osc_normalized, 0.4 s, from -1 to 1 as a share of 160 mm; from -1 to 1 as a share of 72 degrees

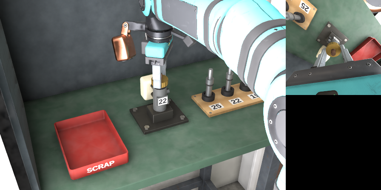R 672 86 960, 0 0 -100, -91 42 0, 44. Camera -114 244 1453, 82 -11 -56, -16 -99 -3

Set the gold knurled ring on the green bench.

[0.000, 0.001, 0.012, 0.003, -0.002, 0.667, 0.37]
